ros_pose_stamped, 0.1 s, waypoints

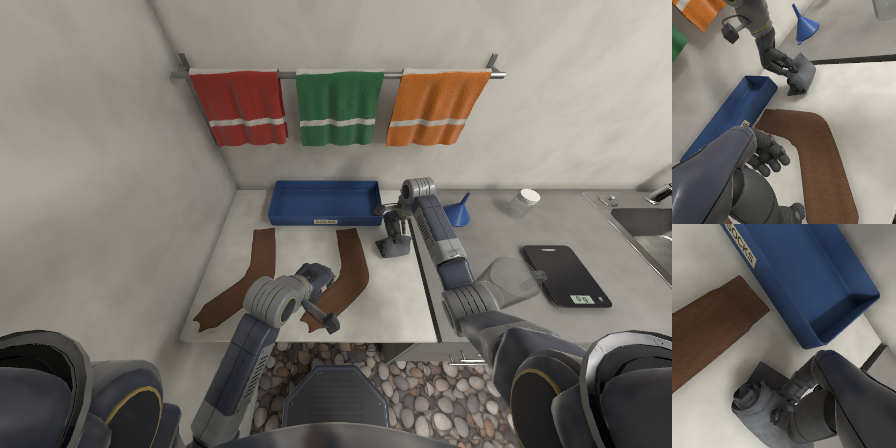R 548 -201 337, -41 -15 -90, 85 30 -44, 3, tips 15 37 124, 16 56 126, 4 54 126, -12 47 121, -27 49 109. L 330 40 401, 0 0 -100, -87 50 0, 46, tips 15 -16 124, 21 -77 125, 4 -77 125, -12 -78 122, -28 -80 109. Base. Head 0 52. Camera 108 -1 985, 62 0 -79, 0 -100 0
right_pose: {position: {x: 0.5479, y: -0.2008, z: 0.3368}, orientation: {x: -0.562, y: -0.796, z: 0.186, w: 0.128}}
right_gripper: {position: 0.0035}
right_thumb: {thumb_x: 0.0151, thumb_y: 0.0369, thumb_z: 0.1243}
right_index: {index_x: 0.0165, index_y: 0.0564, index_z: 0.1262}
right_middle: {middle_x: 0.0042, middle_y: 0.0542, middle_z: 0.1262}
right_ring: {ring_x: -0.0119, ring_y: 0.0474, ring_z: 0.1208}
right_little: {little_x: -0.0273, little_y: 0.0490, little_z: 0.1091}
left_pose: {position: {x: 0.3298, y: 0.0396, z: 0.4007}, orientation: {x: -0.502, y: 0.865, z: 0.001, w: 0.003}}
left_gripper: {position: 0.0460}
left_thumb: {thumb_x: 0.0149, thumb_y: -0.0162, thumb_z: 0.1243}
left_index: {index_x: 0.0209, index_y: -0.0773, index_z: 0.1254}
left_middle: {middle_x: 0.0040, middle_y: -0.0771, middle_z: 0.1255}
left_ring: {ring_x: -0.0123, ring_y: -0.0779, ring_z: 0.1215}
left_little: {little_x: -0.0276, little_y: -0.0800, little_z: 0.1093}
base: {forward: 0.0000, left: 0.0000, turn_left: 0.000}
head: {pan: 0.001, tilt: 0.906}

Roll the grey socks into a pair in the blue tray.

right_pose: {position: {x: 0.5573, y: -0.1984, z: 0.3295}, orientation: {x: -0.545, y: -0.795, z: 0.219, w: 0.150}}
right_gripper: {position: 0.0000}
right_thumb: {thumb_x: 0.0191, thumb_y: 0.0691, thumb_z: 0.1095}
right_index: {index_x: 0.0195, index_y: 0.0365, index_z: 0.1177}
right_middle: {middle_x: 0.0048, middle_y: 0.0437, middle_z: 0.1211}
right_ring: {ring_x: -0.0123, ring_y: 0.0461, ring_z: 0.1194}
right_little: {little_x: -0.0271, little_y: 0.0499, little_z: 0.1091}
left_pose: {position: {x: 0.3298, y: 0.0392, z: 0.4005}, orientation: {x: -0.502, y: 0.865, z: 0.001, w: 0.003}}
left_gripper: {position: 0.0463}
left_thumb: {thumb_x: 0.0148, thumb_y: -0.0164, thumb_z: 0.1243}
left_index: {index_x: 0.0211, index_y: -0.0774, index_z: 0.1250}
left_middle: {middle_x: 0.0040, middle_y: -0.0772, middle_z: 0.1248}
left_ring: {ring_x: -0.0122, ring_y: -0.0775, ring_z: 0.1214}
left_little: {little_x: -0.0270, little_y: -0.0794, little_z: 0.1087}
base: {forward: 0.0003, left: 0.0005, turn_left: 0.000}
head: {pan: 0.006, tilt: 0.904}
